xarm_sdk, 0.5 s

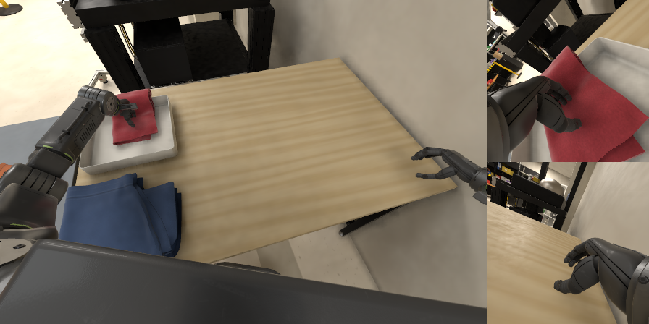R 485 -446 102, 26 44 -86, 91 20 37, 37, tips 13 15 105, 17 64 106, 4 64 106, -11 64 102, -23 66 92. L 595 497 39, 0 0 -100, -92 -39 0, 36, tips 13 -15 105, 18 -63 105, 3 -64 105, -10 -64 102, -23 -66 91. Base. Head 8 58. Camera 121 9 603, 52 7 -85, 14 -99 0
right.set_servo_cartesian([485.3, -446.4, 102.1, 156.7, -20.3, 110.9])
right.set_gripper_position(389)
right.move_thumb(13.1, 14.7, 105.0)
right.move_index(17.2, 63.9, 105.8)
right.move_middle(3.9, 64.4, 105.5)
right.move_ring(-10.7, 64.4, 102.2)
right.move_little(-23.1, 66.0, 91.7)
left.set_servo_cartesian([594.9, 496.9, 39.1, 179.8, -0.1, -66.9])
left.set_gripper_position(384)
left.move_thumb(12.7, -14.7, 104.7)
left.move_index(17.8, -63.5, 105.2)
left.move_middle(3.3, -63.9, 105.0)
left.move_ring(-10.4, -64.4, 102.3)
left.move_little(-23.0, -65.7, 91.4)
base.move(0.0, 0.0, 0.0)
head.move(8.1, 58.0)

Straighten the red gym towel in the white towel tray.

right.set_servo_cartesian([485.3, -446.4, 102.2, 156.6, -20.3, 110.9])
right.set_gripper_position(391)
right.move_thumb(12.9, 14.7, 105.0)
right.move_middle(3.9, 64.3, 105.6)
right.move_ring(-10.6, 64.4, 102.2)
right.move_little(-22.8, 65.9, 91.5)
left.set_servo_cartesian([594.7, 496.4, 24.3, 179.7, -0.1, -66.4])
left.set_gripper_position(386)
left.move_thumb(12.8, -14.4, 103.9)
left.move_index(18.0, -63.3, 105.4)
left.move_middle(3.3, -64.0, 105.0)
left.move_ring(-10.4, -64.5, 102.3)
left.move_little(-22.9, -65.4, 91.4)
base.move(0.1, 0.0, 0.0)
head.move(8.2, 58.0)
